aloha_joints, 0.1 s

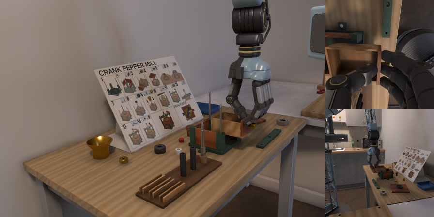R joints -50 48 -27 126 64 23 101, 504 224 941, -2 0 -100, -67 -74 1, 2, tips 0 -15 175, 30 10 177, 0 10 177, -30 10 177. Torso joints 692. Base. Camera -302 478 1212, 96 0 -28, -2 -100 -6
[-0.877, 0.835, -0.475, 2.200, 1.122, 0.396, 1.757, 0.01, 0.000, -0.015, 0.175, 0.030, 0.010, 0.177, 0.000, 0.010, 0.177, -0.030, 0.010, 0.177, 0.692, 0.000, 0.000, 0.000]

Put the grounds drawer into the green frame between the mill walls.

[-0.856, 0.849, -0.452, 2.195, 1.144, 0.378, 1.733, 0.00, 0.000, 0.002, 0.167, 0.030, 0.001, 0.174, 0.000, 0.001, 0.174, -0.030, 0.001, 0.174, 0.692, 0.000, 0.000, 0.000]
